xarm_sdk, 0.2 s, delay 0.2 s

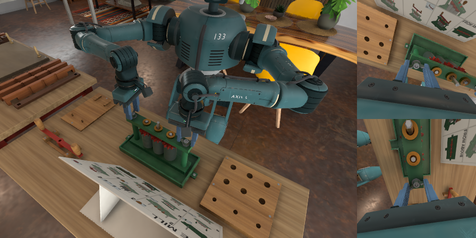R 436 -141 986, 0 0 -100, 100 -3 1, 36. L 474 79 987, 1 -1 -100, -1 -100 1, 36. Base. Camera 846 181 1475, -66 -24 -72, -38 92 5
right.set_servo_cartesian([436.5, -141.4, 986.4, 179.7, 0.1, 88.3])
right.set_gripper_position(279)
left.set_servo_cartesian([474.2, 79.2, 987.3, 179.5, -0.6, -0.6])
left.set_gripper_position(279)
base.move(0.0, 0.0, 0.0)

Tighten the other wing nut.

right.set_servo_cartesian([435.7, -141.7, 986.4, 179.7, -0.2, 33.7])
right.set_gripper_position(0)
left.set_servo_cartesian([473.7, 79.7, 987.2, 180.2, -0.6, -55.2])
left.set_gripper_position(3)
base.move(-0.1, -0.2, 0.0)
